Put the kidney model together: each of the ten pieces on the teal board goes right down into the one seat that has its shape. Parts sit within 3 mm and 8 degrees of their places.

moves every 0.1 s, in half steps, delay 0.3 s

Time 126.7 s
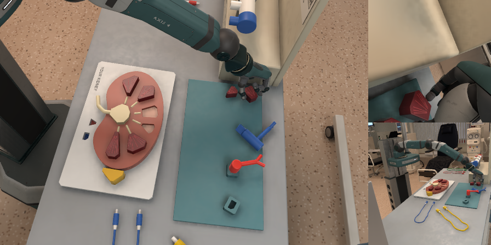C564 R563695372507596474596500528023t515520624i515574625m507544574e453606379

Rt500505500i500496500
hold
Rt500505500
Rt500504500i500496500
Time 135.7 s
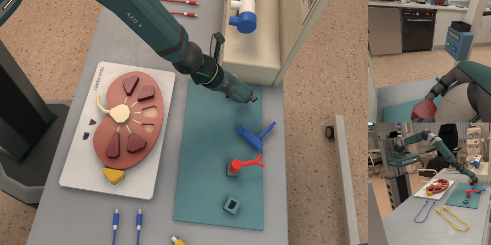C564 R552685368541582540571499429019t516524624i515572625m507545563e448580373

R392502480494502506500
R392500480496502507500
R392500480496502507500
R392500478496504507500
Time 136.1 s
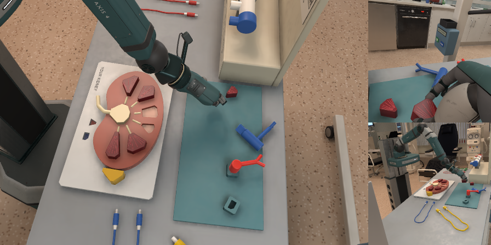C564 R527684362539585536569499428019t516524624i515572625m507545563e440564370

R397502479496504507500
R405502479496504504500
R422502485496504504500
R442500487
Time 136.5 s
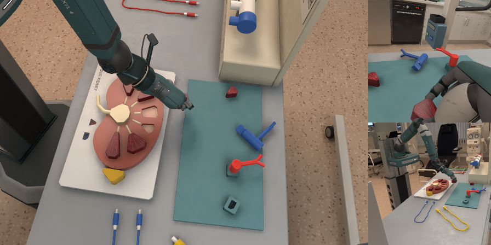C564 R505683357536587533568500426019t516524624i515572625m507545563e434556367

R467500493500502503500
hold
hold
R500500500
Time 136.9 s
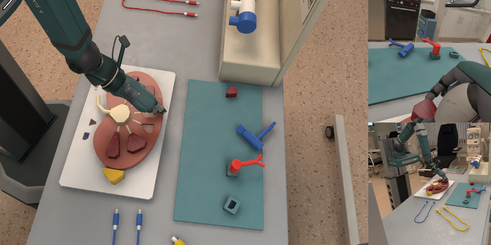C564 R491684355535589530566499425019t516524624i515572625m507545563e431554365

R497502500
R496514499501502499500
R493526496503504497500
R496524496
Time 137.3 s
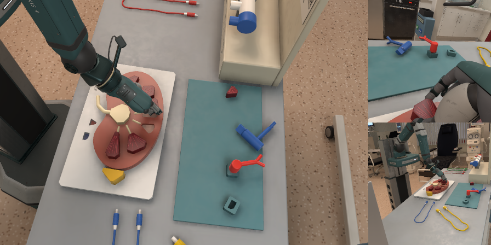C564 R490684354535589530565500424019t516524624i515572625m507545563e430553364

R499516499
R500512500
R500512500500500500500
R501510499
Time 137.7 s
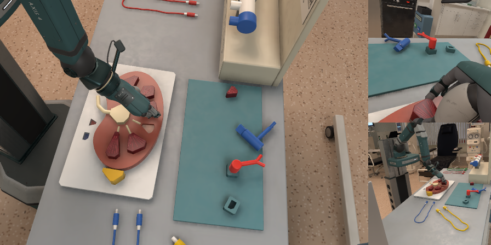C564 R489688354537588530564500423019t516524624i515572625m507545563e433557363

R500506500
R499504501
hold
hold
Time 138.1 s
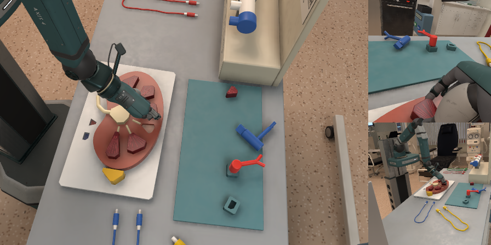C564 R489690354537588530564500423019t516524624i515572625m507545563e434559363

R500502500t500505499i501494499
Rt500502500i500498500
R500500500t500499500i500501500
R500496500t500497500i500503500
R500480500t500496500i500504500
R500466500
R500472500t500497500i500501500m500499504
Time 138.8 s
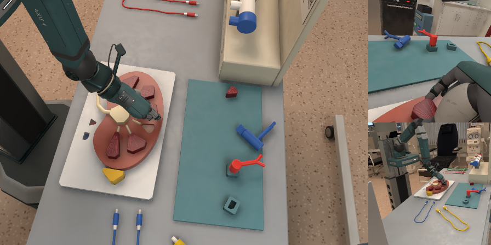C564 R489690354537588530564500423020t516523625i515572625m507545563e434559363

Rm500498507
Rt500498500m500498507
Rm500500506
R503496497t500501500m500501505
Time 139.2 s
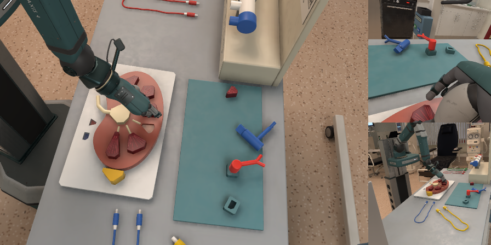C564 R489685354537588530564500423025t515519625i515576625m507545564e431555364

R518480487497498503500t500506499i500496499m500501502
R538466473496496507500t500503500i500497500m500500502
R564470456493494513500t500503500i500497500m499500500
R582486443490490516500t500499500i500501500m500500501
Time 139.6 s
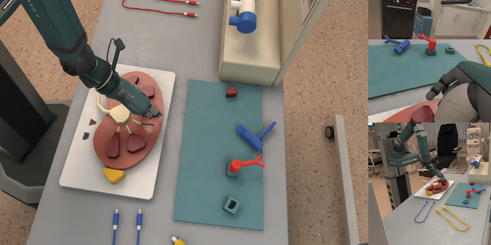C564 R489685354537588530564500423026t515518625i515576625m507543573e431555364

R593496435490488518500t500504500i500497500m500500499
R596498432492488517500t500499500i500499500m500500501
R593498432492488517500
R593498432490486516500i500501500m500500501
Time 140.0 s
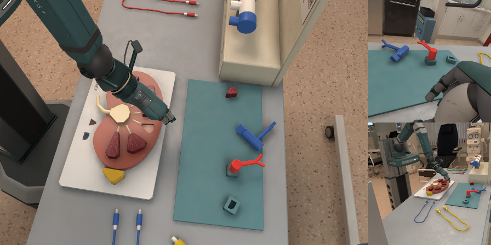C564 R501680346528592528567501426021t515522624i515573625m506543574e430553362

R595498430490486516500
R593498432493486516500
R590500435493486516500
R588500438494486514500
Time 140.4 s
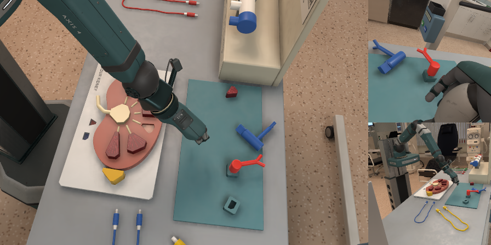C564 R520681332514596524574506433021t515521624i515572625m506543575e435563358

R572500447496488510500
R554498460496490507500
R528498477
R511498491
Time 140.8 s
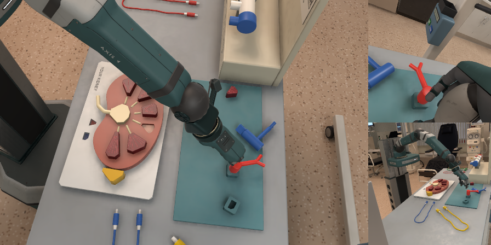C564 R541681318498598520580514441022t515521624i515573625m506543575e444589352

hold
hold
hold
hold
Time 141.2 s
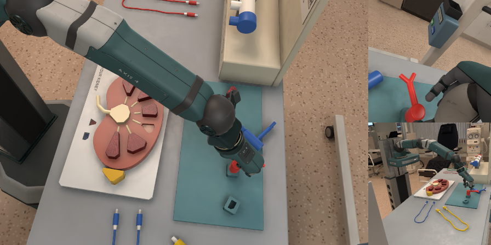C564 R546681314495598518581515444022t515521624i515573625m506543575e445598351

R500514500
R500530500501500501500
R500538500
R500534500
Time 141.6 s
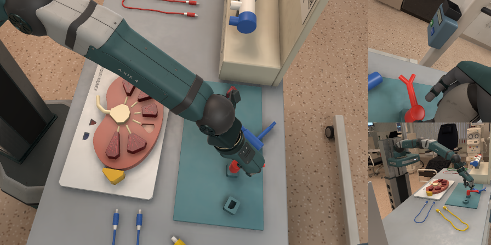C564 R546681314495598518581514443022t515521624i515573625m506543575e445598351

R499532501
R500528500
R500520500
hold
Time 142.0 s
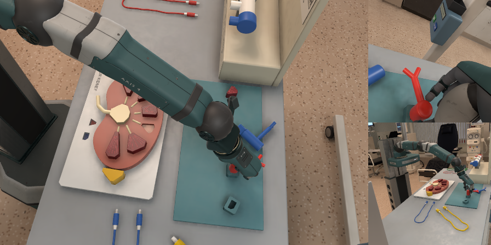C564 R546688314495598519581515443022t515521624i515573625m506543575e446604351

hold
hold
Rt500505500i500496500
hold
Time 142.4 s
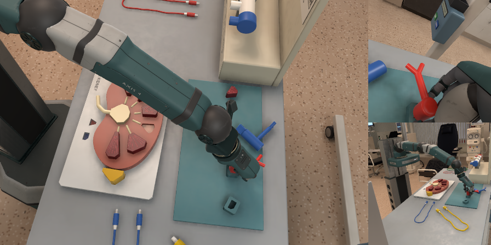C564 R546691314495598519581515443022t515521624i515573625m506543575e446608351

Rt500505500i500496500
Rt500504500i500496500
Rt500504500i500496500
Rt500504500i500496500
Rt500501500i500499500
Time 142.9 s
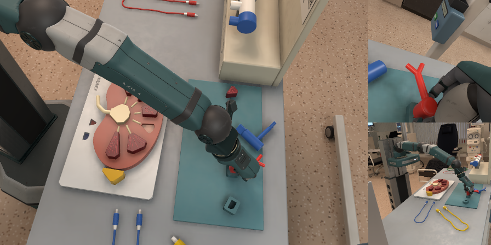C564 R546691314495598519581515443015t515526624i515569625m506543575e446608351

Rt500504499i500496499m500500499
Rt501508498i501492498m500500497
Rt501510497i501490497
Rm500500497
R500494500t500511497i501490497m500500497
R500486500i501490498m500500497
R500480500m500500497
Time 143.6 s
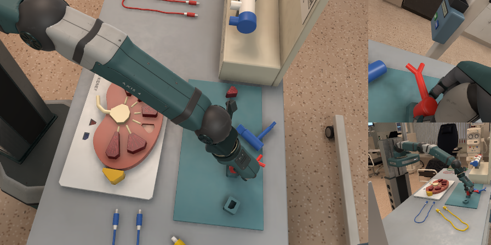C564 R546691314495598519581515443011t515528624i515566625m506543572e446607351

R499478499
R499476499t501510498m500500497
R496474501
R486460506i502489497m500500497
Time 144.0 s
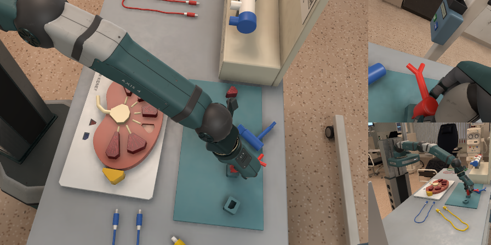C564 R546688314495598519581515443011t515529624i515566625m507544568e446605351

R467450510
R438460520
R411482530500500500500m500501498
R397496536
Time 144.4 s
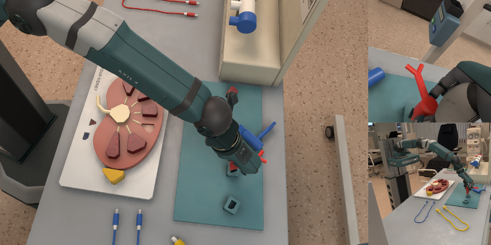C564 R544682315495598519581515443011t515529624i515566625m507544565e445598351

R394500536
R395500537
R397500536500500503500
R397502536
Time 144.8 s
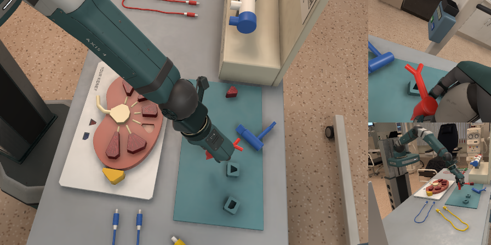C564 R526678320496598518581514443011t515529624i516566625m507545563e439573353

R395502534501502501500
R395502534
R398500534499502501500
R398500534
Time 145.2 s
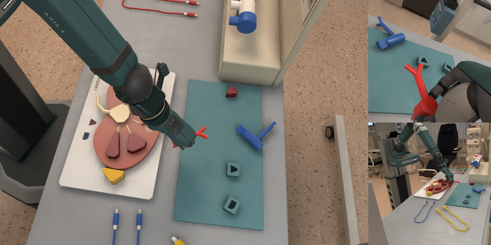C564 R502678329496598517581514442011t515529624i516566625m507545563e428554356

R397500536
R397502536500502503500
R398502534
R398500534500504500500
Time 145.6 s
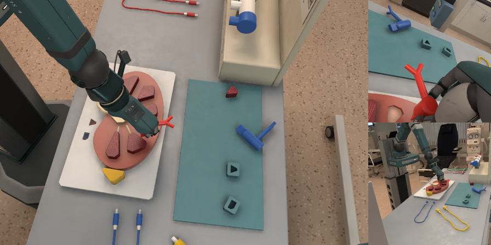C564 R483678335496599517580513442011t515529624i516566625m507545563e422547358

R398502534
R405508533500502503500
R419518527500502503500
R451534516
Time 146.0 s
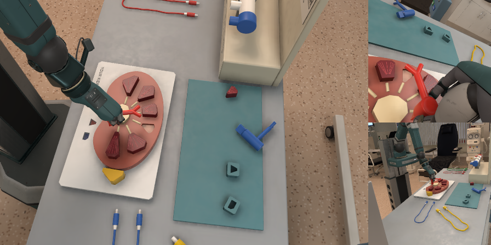C564 R459678343497599516579512440011t515529624i516566625m507545563e413539361

R480544506
R497532500
hold
hold
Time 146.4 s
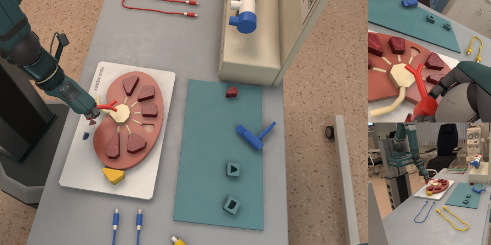C564 R448683346496599516578513439011t515529624i516566625m507545563e413539360

hold
R501510499499502496500t502510497
R500518500499504493500
R499520501
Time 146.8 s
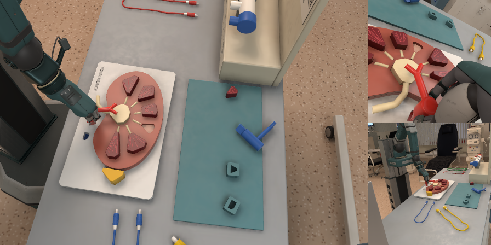C564 R448685346496599516578513439011t515529624i516566625m507545563e416543357

R500514500
R500510500499500499500
R500508500
R500506500
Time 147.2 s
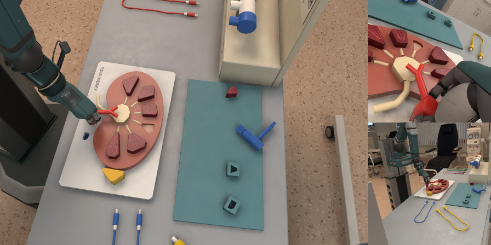C564 R448689346499599516577511437011t516529624i516566625m507545563e419546356

hold
hold
hold
R499504499
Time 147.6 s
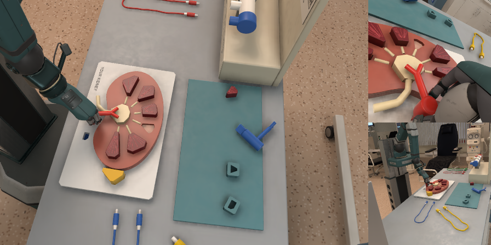C564 R448690346500599515577510438011t516529624i516566625m507545563e421548355

R499508499
R497508497
R497508497
hold
hold
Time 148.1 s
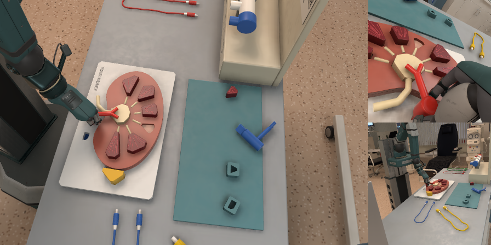C564 R448691346500599515577510437011t516529624i516566625m507545563e421548354

hold
R500502500t500505499i500495499
Rt500501500i500499500
R500500500t500498500i500502500
R500494500501500501500t500496500i500504500
R500480500501500504500t500493500i500507500m500499503
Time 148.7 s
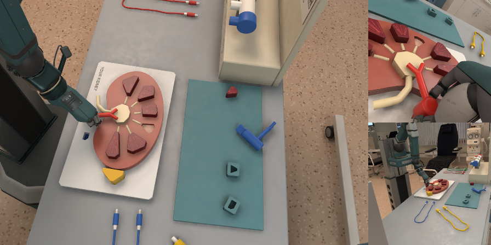C564 R447692346500599515577510437012t515528624i515566625m507545563e422550354

R501466499504500507500t500493500i500507500m500499506
R501458499506500508500i500504500m500500507
R501460499504500507500t500498500m500500506
R500476500503500506500m500500505
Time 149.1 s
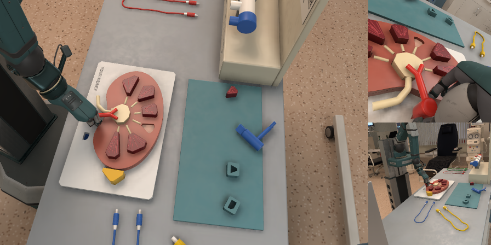C564 R448689346498599516577512438020t515523624i515572626m507544564e419545356

Rm500500504
hold
R500500500
R504500499t500505500i500494500
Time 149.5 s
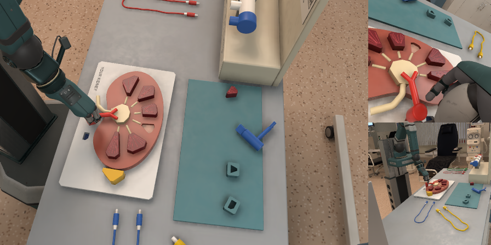C564 R447683346494598518577517438024t515520624i515574626m507544572e414540359

R525500497500500497500
R554500494500500494500i500494500
R581500493499500490500t500503500i500495500
R596500491500500489500t500503500i500496500
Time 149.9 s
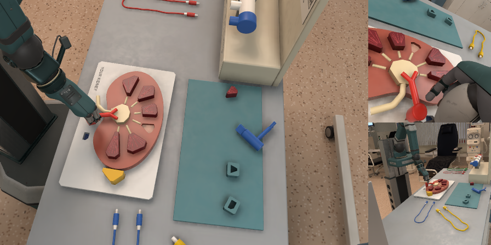C564 R448683346493598519576517438022t515521624i515573626m507544574e413540359

R605500491501500487500t500504500
R606500490501502487500t500499500
R606500490503504486500t500503499i500495498m500500499
R605500491503504486500t500502500i499500500m499500500
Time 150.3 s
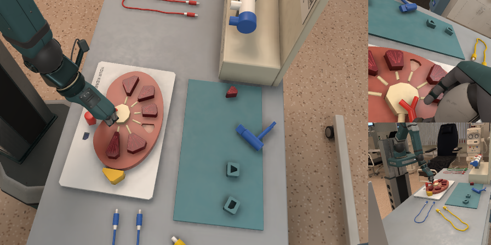C564 R465683344499598519578512438013t515526624i515565626m507544574e420545360

R606500493501504484500t500503499i500497499
R606502490503504486500t500506499i501494499m500500498
R606502490503504486500t500508498i501491497m500500497
R606500490503504486500i501493498m500500497
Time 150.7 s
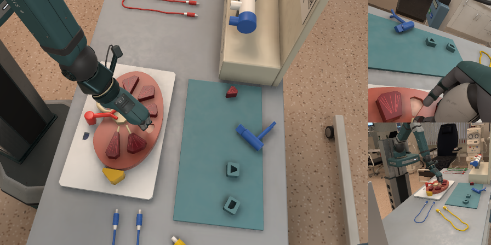C564 R485683343508598520577507437010t515528624i515563625m506544573e425549360

R606500490503504486500t500496502i499507502m500500502
R606500490504506484500m500500502
R605502488504506484500m500500502
R605502488504506484500m500500502
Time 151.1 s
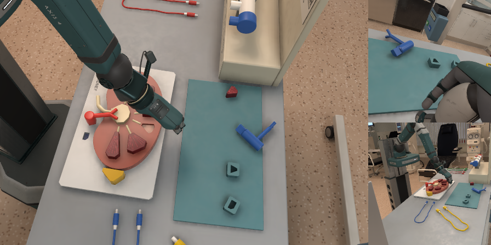C564 R507683341517596522576502435000t516535622i517555623m506544571e432557360

R605502488504506484500
R605502488506506486500m500500501
R602502488504506487500
R595500487504504487500
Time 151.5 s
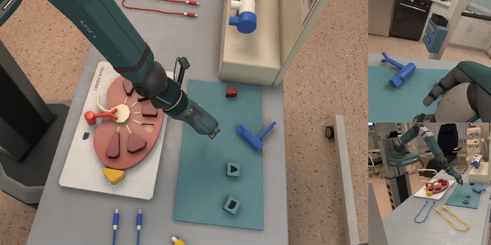C564 R532684339528593525573496432009t515529625i515564626m506544574e441572361

R578500490504504487500
R557500491503504489500
R531500494
hold
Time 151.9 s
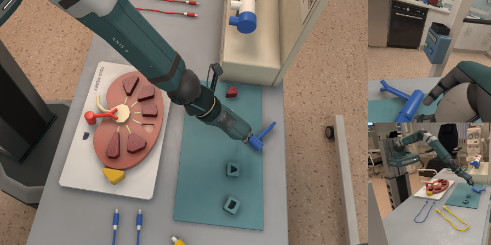C564 R551684337535590527570494429010t515529625i515564626m506544575e446583361

hold
hold
hold
R516520504
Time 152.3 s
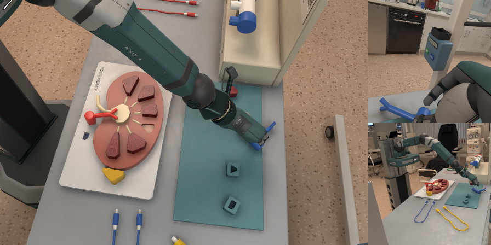C564 R559684336540588527569491428010t515529625i515564626m506544575e448590361

R530538510501498499500
R533550513
R528546508
R514540503501500499500
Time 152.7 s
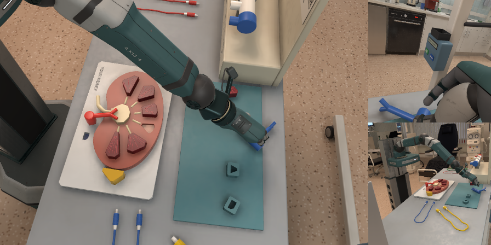C564 R561686337540587528569491428010t515529625i515564626m506544575e449597361

R506532500
R501518499
R500506500
hold
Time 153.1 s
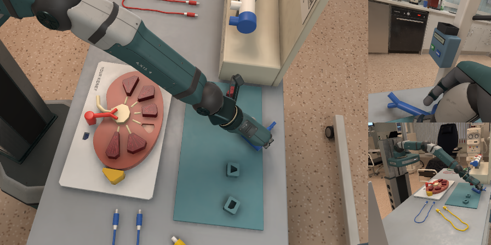C564 R566695339540587529569492429010t515529625i515564626m506544575e450607362

hold
Rt499500499
Rt499506500i500494500
hold
Rt500505500i501494500
Rt500506500i501494500
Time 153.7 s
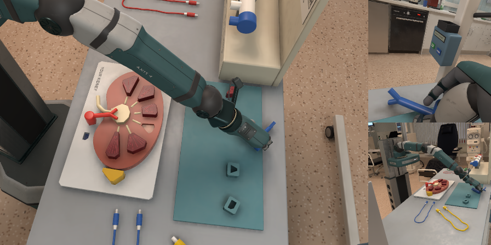C564 R566697339540587529569492428009t516529625i515564626m506544575e450610362

Rt500502499i500497499
Rt501506498i501494498m500500498
Rt501510496i502490496m500500497
Rt501512496i502489496m500500497
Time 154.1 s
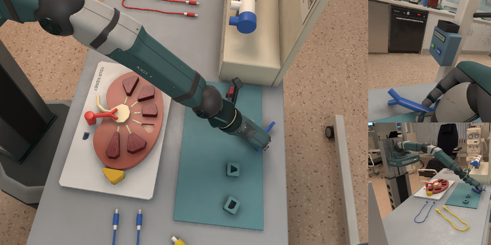C564 R566697339540587529569492428001t515534625i516559626m506544575e450610362

R496496499m500500497
R477484500501502499500m500500497
R451472502503504497500m500500497
R421476503504506496500m500500497
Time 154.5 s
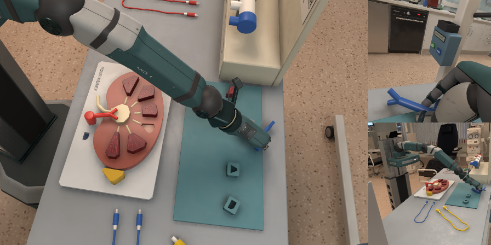C564 R566697339540587529569492428000t515535624i516557626m506544572e450610362

R398490503504508496500
R391500505506510494500m500500497
R397500507506510494500
R415500506504508496500m500500497
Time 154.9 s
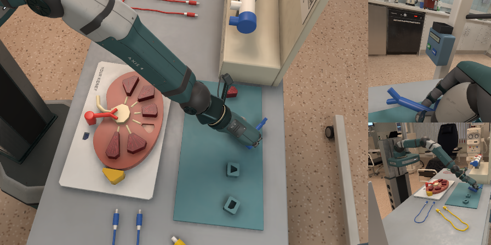C564 R557693339543586529567491426000t515535624i516557625m506544568e449595361

R436502504503506497500
R466502503t502511497m500501498
R489500503
hold
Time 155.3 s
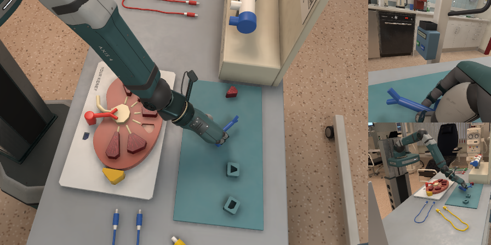C564 R535693339549582528561490421000t515535624i516557625m506544565e444579359

hold
R503506500499496510500
R503510500499494516500
R503512500497494514500
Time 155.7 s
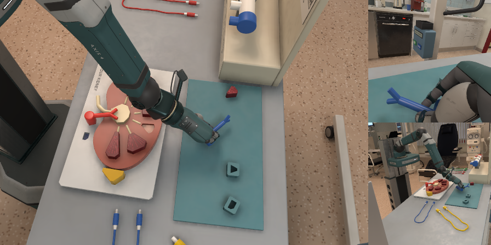C564 R532693340550582528561491421001t515535624i516557625m506545563e444578359

R501510499499496510500
R501510499
R500508500500498503500
R501504501493492507500
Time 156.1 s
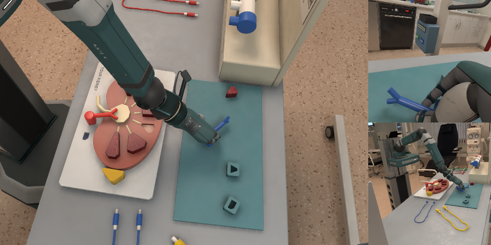C564 R532695340542586529564495423001t515535624i516557625m506545563e444579359

R504500501487484513500
R504498501482478518500
R504498501480472520500
R504498501477470520500
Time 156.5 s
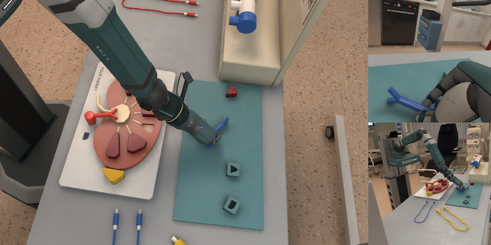C564 R532696340536589528567496426001t515535624i516557625m506545563e444580360

R503498503477470517500
R503498503477468514500
R503498503476468513500
R504498504476468513500
